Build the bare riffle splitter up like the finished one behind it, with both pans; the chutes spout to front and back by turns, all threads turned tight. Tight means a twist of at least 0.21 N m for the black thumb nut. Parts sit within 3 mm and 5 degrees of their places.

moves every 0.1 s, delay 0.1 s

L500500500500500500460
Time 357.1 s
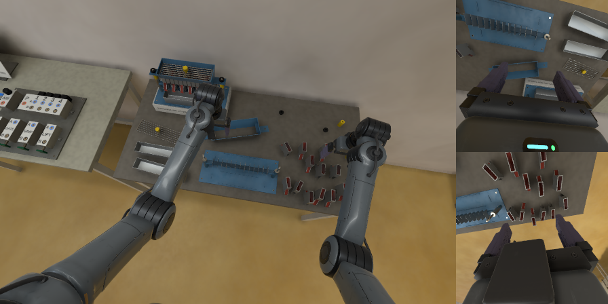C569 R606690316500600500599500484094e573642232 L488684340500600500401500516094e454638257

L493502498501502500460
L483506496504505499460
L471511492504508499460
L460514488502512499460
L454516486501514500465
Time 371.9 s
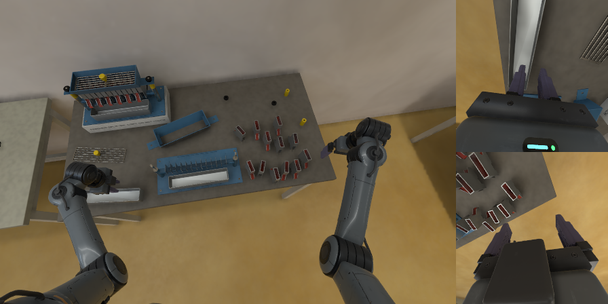C569 R604690317500600500599500483094e570642233 L375722295501600500495500600028e415650224

L483515499
L494514500
hold
L500501500
hold
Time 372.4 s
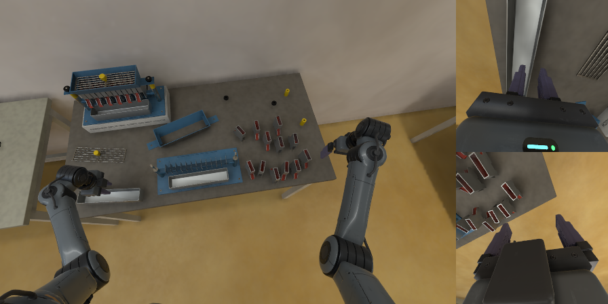C569 R604690317500600500599500483094e570642233 L368727295500600500495500600028e410649224

hold
L500507499
L500514499
L500518500
L500520501
L500518500
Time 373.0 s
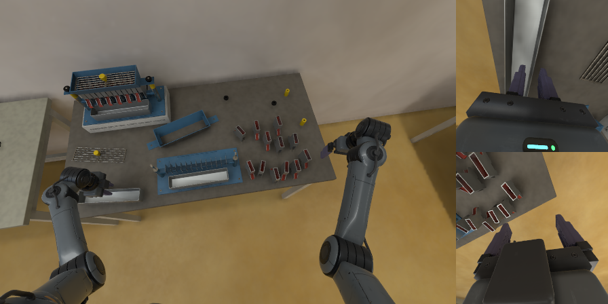C569 R604690317500600500599500483094e570642233 L368733294501600500495500600028e406647224

L500514500
L500508500
hold
hold
L500500500500500500472
hold
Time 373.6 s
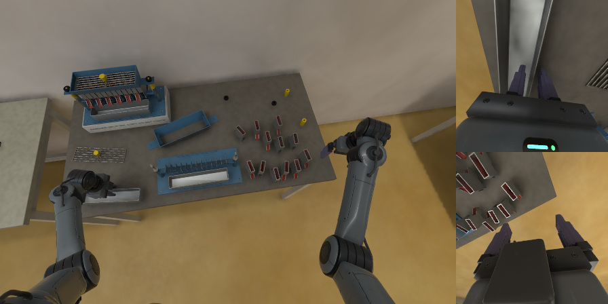C569 R604690317500600500599500483094e570642233 L368738294500600500495500600028e404647225

hold
hold
hold
hold
L500498500
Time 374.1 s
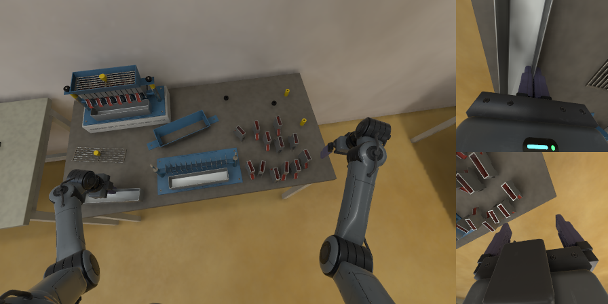C569 R604690317500600500599500483094e570642233 L368739294500600500495500600007e404647225

L501489501
L501477505
L503469515
L507464526
R500500501 L510461532e516501525
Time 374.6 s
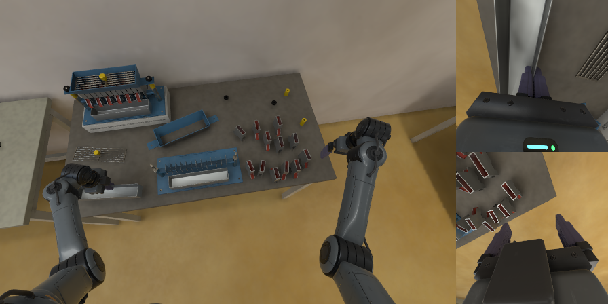C569 R604690317500600500599500483094e570642233 L370726300500600500495500600007e408648228

L511461534500499500500e517500528
L512461533e515498529
L512460532e515496530
L513459531499499500500
L514460529
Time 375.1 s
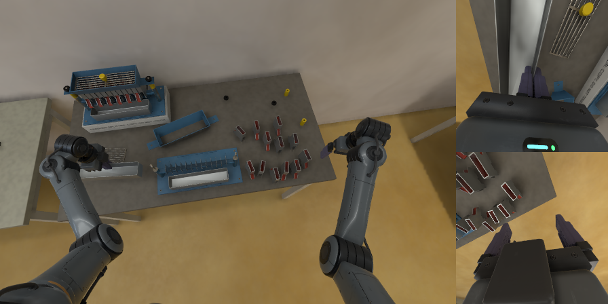C569 R604690317500600500599500483094e570642233 L376704318500600500494500600007e418646244

L515465526500499500500
L517473523
L522490523
L527506524500499500500
L534516522
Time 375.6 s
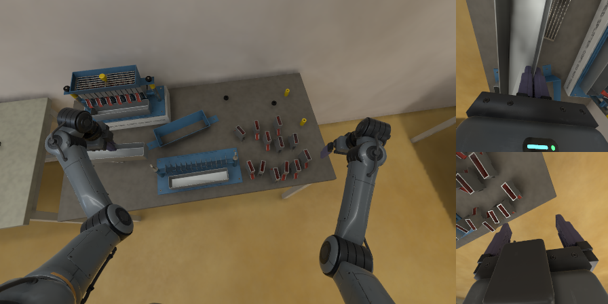C569 R604690317500600500599500483094e570642233 L388695332500600500492500600007e421643253

L540521519500499500500
L544523516
L545522513500499500500
L546521511500498500500
L547521509
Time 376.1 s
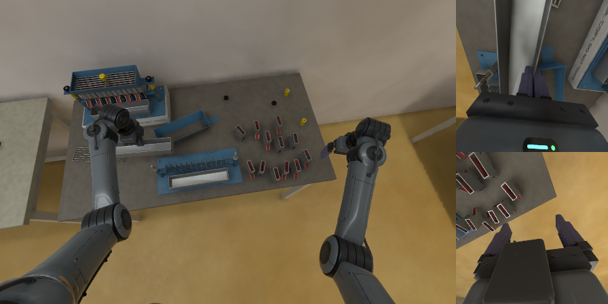C569 R604690317500600500599500483094e570642233 L411707340499600499490501599007e422643254

L547521506501499499500
L547521504
L548520502500499500500
L548519501500499500500
L548519500500499499500
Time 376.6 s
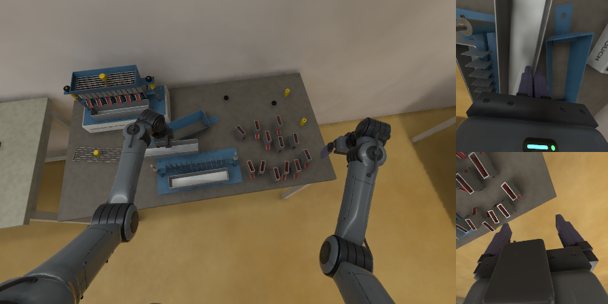C569 R605690317500600500599500483094e570642233 L438719342500600500488500599007e428642257

L547519499500499499500
L546519498500499500500
L541518498500499500500
L528517499
L514515500
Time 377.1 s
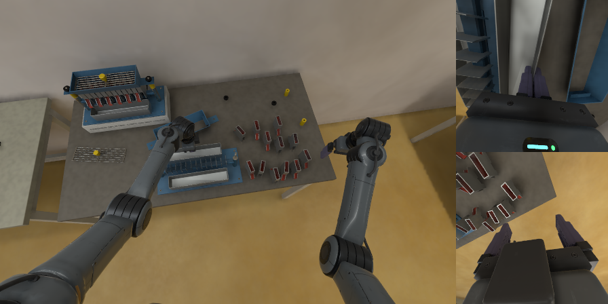C569 R605690317500600500599500483094e570642233 L459729341500600500486500599007e436640261

L505509500
hold
hold
hold
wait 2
L500504495498500500500
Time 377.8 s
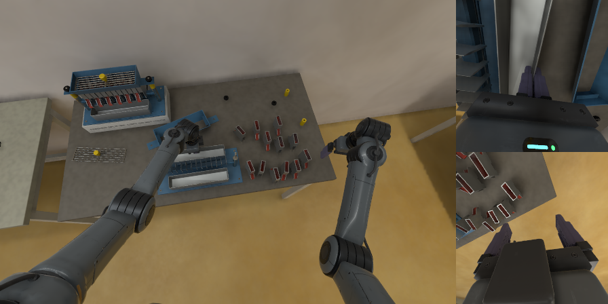C569 R604690317500600500599500483094e570642233 L462732341500600500486500599007e438638263

L501508491496500500500
L501508494
L500505499
L499504500
L500503500
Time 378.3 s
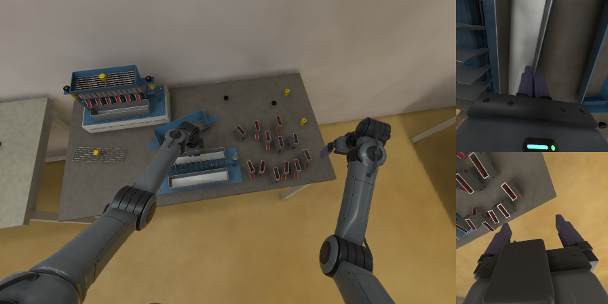C569 R604690317500600500599500483094e570642233 L462736338500600497486503599007e439637265

hold
hold
hold
L500500500500500500510
hold
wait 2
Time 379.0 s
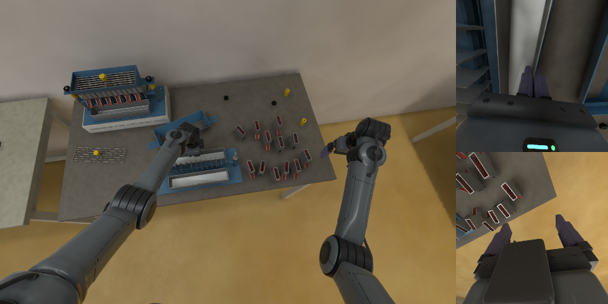C569 R604690317500600500599500483094e570642233 L462737338501600497486503599009e439637265

hold
hold
L500493500
L500482500
L498469498
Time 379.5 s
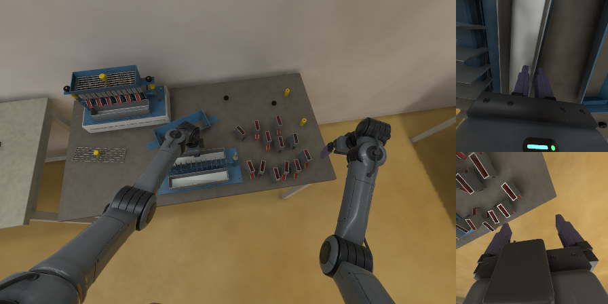C569 R604690317500600500599500483094e570642233 L462733339500600497486503599017e438639263

L494458494500501499500
L487456489500502499500
L480461484500504500500
L474467478500505500500
L468473472500506500500
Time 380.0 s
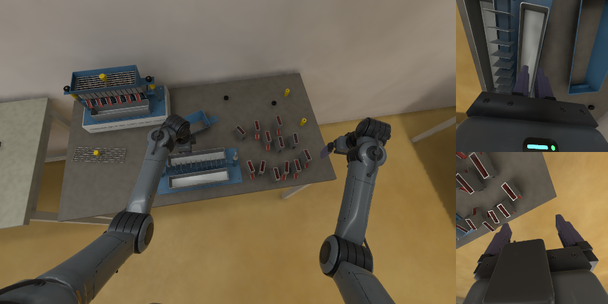C569 R604690317500600500599500483094e570642233 L454711332501600498491502600017e437647246

L463477468500508501500
L462478467500508501500e510509465
L462478468500508500500e514506469
L463479468500508500500
L462483467500507500500
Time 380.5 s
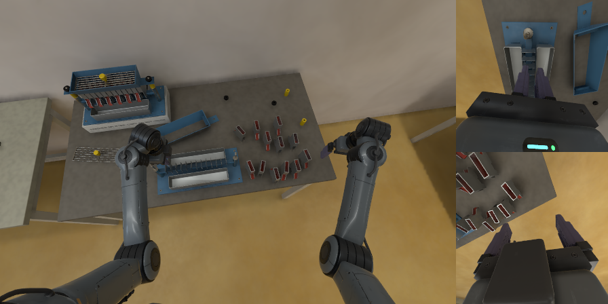C569 R604690317500600500599500483094e570642233 L433698315501600500506500600017e443651229

L461490466500508500500
L466495470500507501500
L475497478500505501500
L484498486499503500500
L494500494499502500500
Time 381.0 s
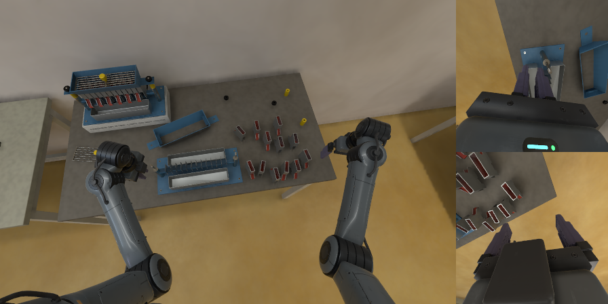C569 R604690317500600500599500483094e570642233 L417694301500600500516500599017e449651222

L499500500
hold
hold
Le495501495
Le491502491
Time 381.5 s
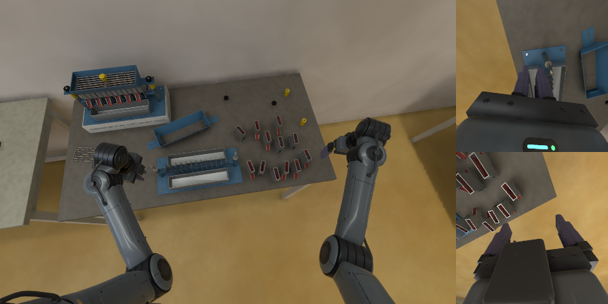C569 R605690317500600500599500483094e570642233 L417694301500600500517500599017e449651221

Le490502490
Le490502490
Le490502491
hold
hold
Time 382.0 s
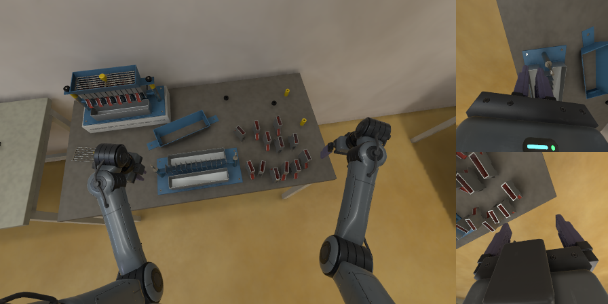C569 R604690317500600500599500483094e570642233 L417694300500600499517501599017e444652217

hold
B500500502
B499500510
B498500522
B497500533
B496500544
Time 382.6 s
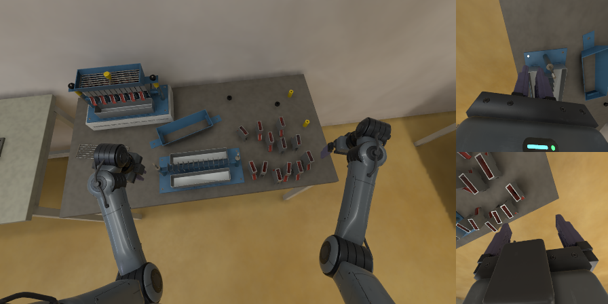C569 R604689318500600500599500486094e571641234 L416693296500600500514500599017e446651213

B495500553
B495500561
B494500568
B494500573
B493500575
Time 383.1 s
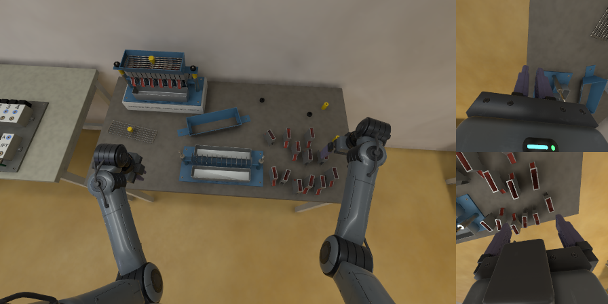C569 R600689321500600500599500486094e568641236 L413693298500600500514500599017e443651215

B493500576
B494500575
B494500571
B494500566
B495500560
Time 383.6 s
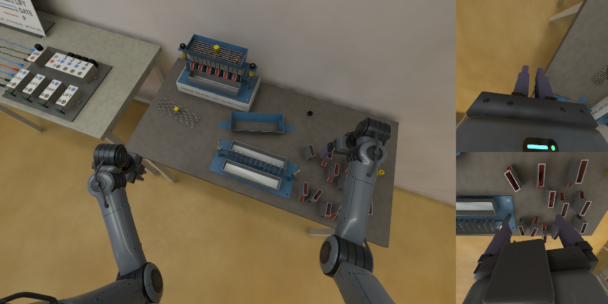C569 R598690319500600500599500489094e569642235 L412694291500600500511500599017e444652207

B496500552
B496500542
B497500532
B498500520
B499500509
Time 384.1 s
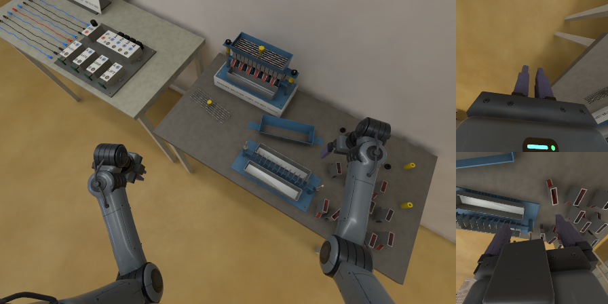C569 R603688318500600500599500486094e571640234 L416692296500600500514500599017e446650213

hold
hold
hold
hold
R505502491501496500474
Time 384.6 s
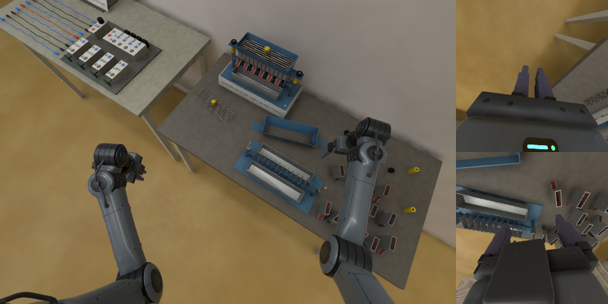C569 R603689318500600500599500483094e569641234 L416693302500600500517500599017e443651218

R511505480501492499500
R516509468501487499500
R520511461500484500500
R522512457499483500500
R522511456498482500500
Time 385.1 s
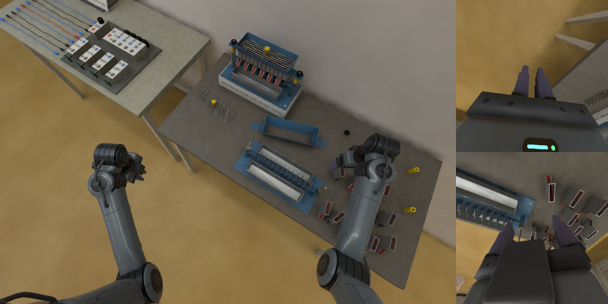C569 R611693303500600501600500505068e567647222 L415693302500600500517500599017e443651218

R522511456499482500500
R522512456500482500500
R522512456499482500500
R523512456499482500500
R523511457500482500500
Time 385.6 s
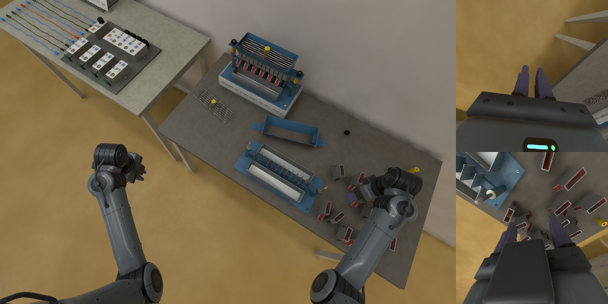C569 R624699278500600500592500539068e563650211 L415693302500600500517500599017e443651218

R522511457500482500500
R522512456500482500500
R522512456500482500500
R522511457499482500500
R522512458499483499500
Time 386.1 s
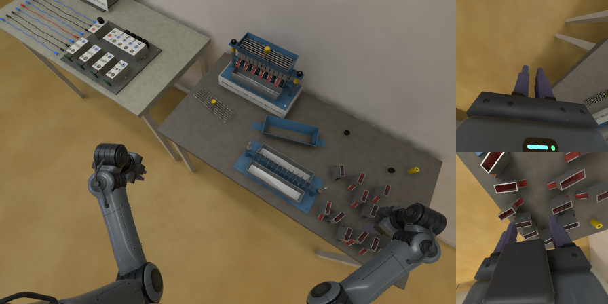C569 R635705256500600501575500566068e562650207 L416693302500600500517500599017e443651218

R520516463500485499500
R515521470500488500500
R509521483500493500500
R504519492500497500500
R501512498
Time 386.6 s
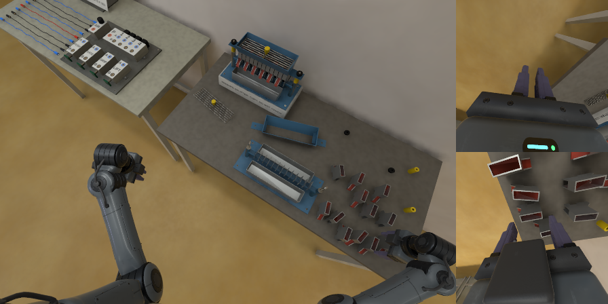C569 R644716238500600500556500583068e567650199 L416693302500600500517500599017e443651218

hold
hold
hold
R500510501
R500520501
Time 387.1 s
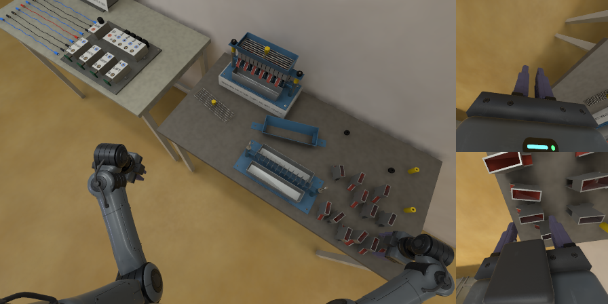C569 R644720238500600500556500583068e568650197 L416693302500600500517500599017e443651218

R500523499
R500521499
R500513500
hold
hold
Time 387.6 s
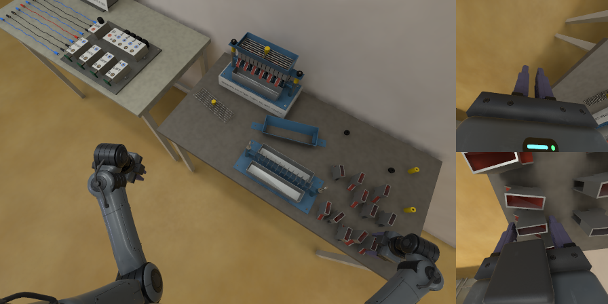C569 R644728238500600500556500583068e572649194 L416693302500600500517500599017e443651218

R500500499500501500481
R500500499
hold
hold
hold
hold
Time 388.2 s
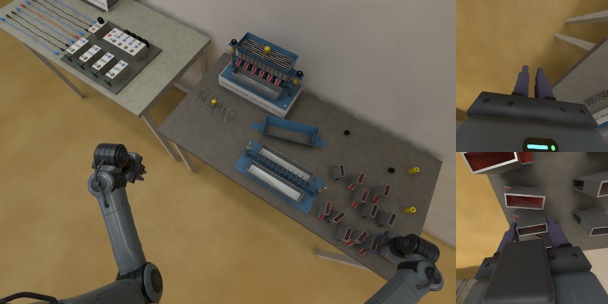C569 R644728238500600500556500583054e572649194 L416693302500600500517500599017e443651218

R500499501
R500489501
R500476501
R500463501
R498455501
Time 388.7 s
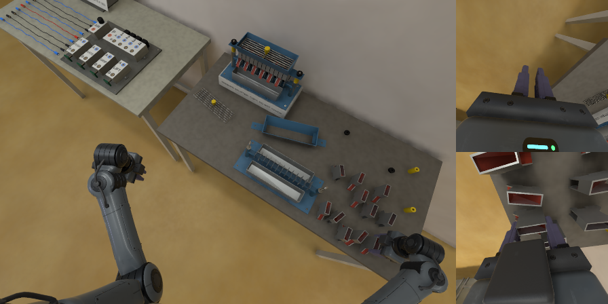C569 R644720238500600500556500583054e568650198 L416693302500600500517500599017e443651218

R491458506
R482467512
R471479520
R462488527
R458492530
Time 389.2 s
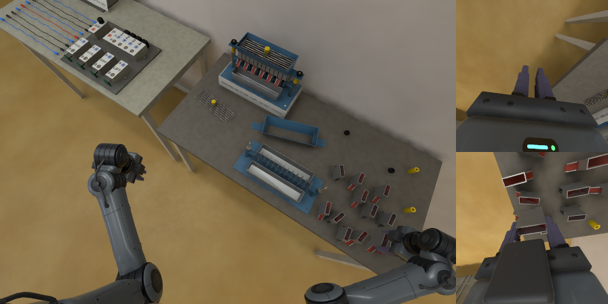C569 R634703245500600500556500583054e555651207 L416693302500600500517500599017e443651218

R457492530500499500500
R458492530
R458493530
R458493531
R458492531
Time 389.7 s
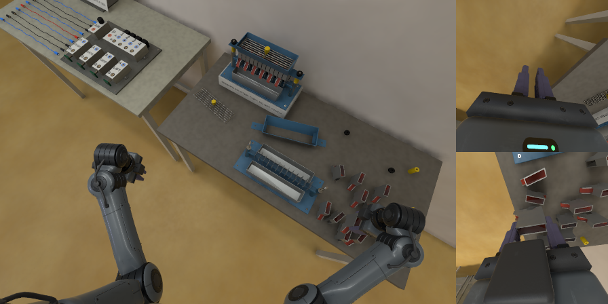C569 R611698262501600500556500583054e545651205 L416693302500600500517500599017e443651218

R458492532
R459493532
R459495532
R459498532
R459499533
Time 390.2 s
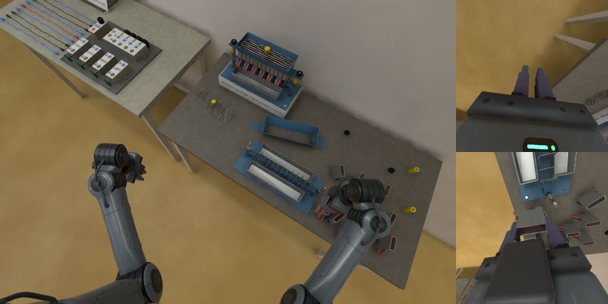C569 R587695280501600500556500583054e544650206 L416693302500600500517500599017e443651218

R460499534
R460499535
R461499535
R461499535
R462499536
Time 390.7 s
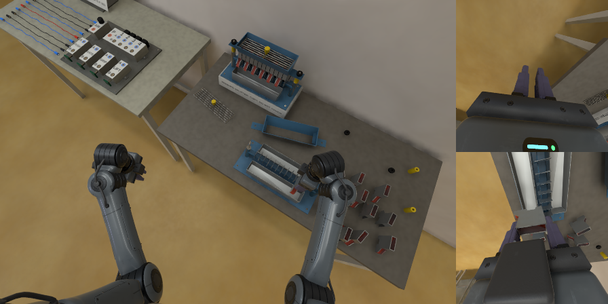C569 R565695299501600500556500583054e548649215 L416693302500600500517500599017e443651218

R463499537
R463499538
R463499538
R464499538
R468500535
